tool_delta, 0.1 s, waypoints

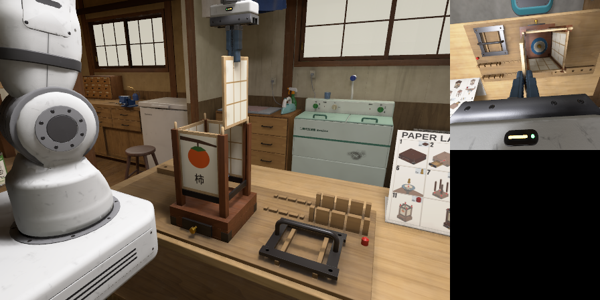R 23 -15 728, 0 100 0, -87 0 49, 5. Base. Camera 482, 0 30 95, 100 2 0

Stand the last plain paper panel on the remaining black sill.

R500501506500499499495 B499500500
